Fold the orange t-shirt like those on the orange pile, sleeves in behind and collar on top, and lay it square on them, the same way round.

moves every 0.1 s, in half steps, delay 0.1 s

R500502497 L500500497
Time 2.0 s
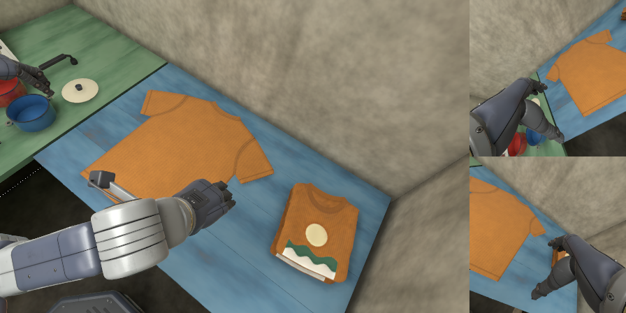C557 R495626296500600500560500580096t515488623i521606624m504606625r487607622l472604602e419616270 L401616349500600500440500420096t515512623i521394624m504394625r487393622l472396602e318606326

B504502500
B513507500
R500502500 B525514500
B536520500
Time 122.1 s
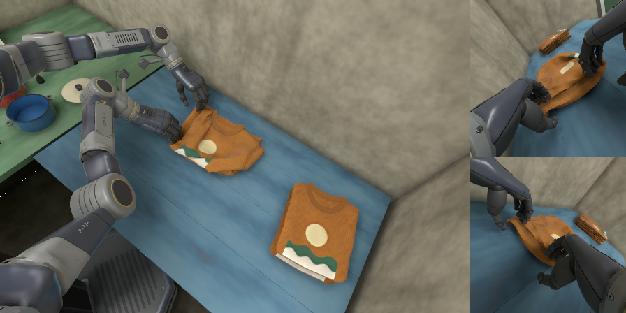C557 R463678385516598514599485494041t515519624i521574625m504575625r488575621l472576610e449632303 L481678415513596477418524552041t515481625i521425625m504426626r487425621l473423609e393624401

R487496500509500511500 L490494503507500509500
R491496495509500511500 L494490499506500508500
R493490491507500509500 L495486496505500506500
R494484489506500508500 L494482495504500505500
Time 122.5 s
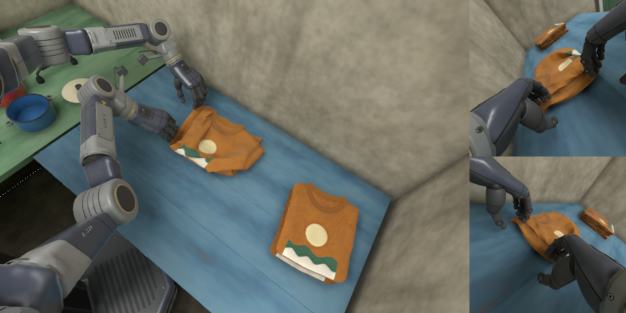C557 R460677385507598520600494494041t515519624i521574625m504575625r488575621l472576610e450634302 L479676416507598482417515553041t515481625i521425625m504426626r487425621l473423609e391620403

R497478487505500506500 L495476494504500505500
R497474487504500505500 L495472494504500505500e493476511
R497470487504500505500 L494472492504500505500
R497470487505500506500 L494470492504500505500
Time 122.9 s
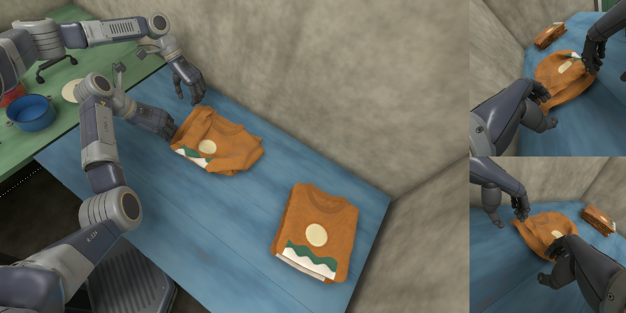C557 R459671383503597523600499494041t515519624i521574625m504575625r488575621l472576610e452637299 L478671415503599485416511554041t515481625i521425625m504426626r487425621l473423609e389617404

R499470486505500506500 L494470492504500505500
R501470484504500505500e515502496 L495470491502500503500
R501474484502500503500 L495474491502500503500
R500478487502500503500 L497480492
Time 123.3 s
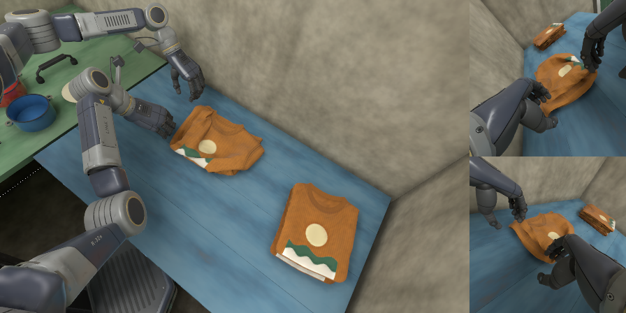C557 R459665380499596526600503493041t515519624i521574625m504575625r488575621l472576610e455639298 L477664414500599487416507554041t515481625i521425625m504426626r487425621l473423609e387613405

R499486493 L496488495501500502500
R499496496
hold
hold
R505498494499494498500t500503500r500498500l500499500 L499500496500496500500t500497499i500501500m500501499r500502500l500502500
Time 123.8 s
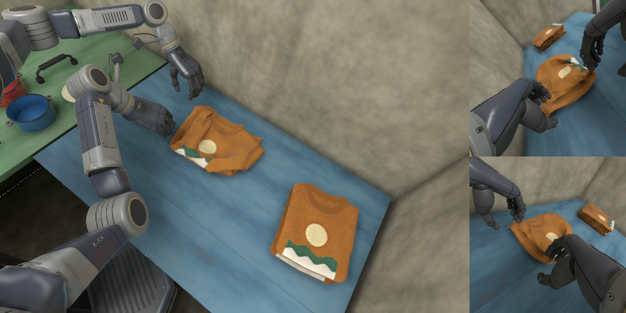C557 R459662379498596527600504494041t515519624i521574625m504575625r488575621l472576610e456639297 L476662413499599488416505554041t515481625i521425625m504426626r487425621l473423609e387611406

R510494490499486498500t500512498i500495500m500498500 L498496494500490500500t501490498i500504499m500503499
R515494486500482497500t500504499i500499500m500499500 L497496492500486500500t500497500i500501500m500501500
R516494485499478496500t501512497i500493499m500496499 L494496489500486500500t501491499i500504500m500503500
R519494485496476495500t500495501i500501500m500499500 L494496489500484500500t500504501i500500501m500500501e476494498
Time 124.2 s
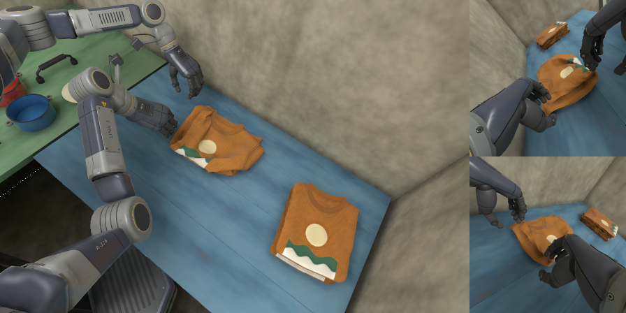C557 R461661378497596526600503502031t515527623i521572625m504573625r488573621l472576610e458641295 L476661413499599488413505548032t515475623i521428625m504428625r487427621l473425609e384611405

R522494486496476495500 L495496491500482500500
R523492484499474496500t499492502 L497494490500482500500t499506501m500499500
R525492483499472496500 L495494486500480500500
R526492482498470494500 L495494486502478499500
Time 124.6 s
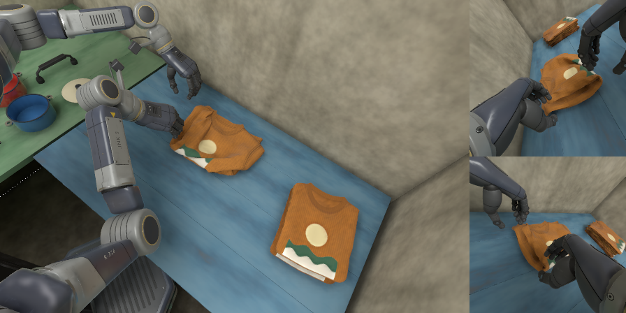C557 R466659375495597523598500521035t515523624i521572625m504572625r488573621l472575610e463644290 L475660411501599488407505537035t515478624i521428626m504428626r487427621l473425609e379611405

R528494481496470495500 L496494485502478499500
R531494481496468495500 L496496485500478500500
R531494481498468494500 L495496486500478500500e476488496
R532496480498468494500 L496496485500478500500e478484497
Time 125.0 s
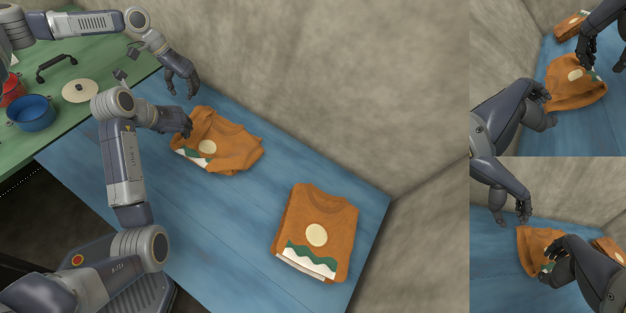C557 R471658372494598520591497540036t515522625i521572625m504572625r488573621l472575610e469647283 L475659409503599489403505523036t515479625i521428626m504428625r487427621l473425609e373610403

R535498480498466494500 L496496485500476500500
R536500482498466497500 L498496484500476500500
R536500482498466497500 L496498485500476500500
R539500482498466497500 L496498482500476500500
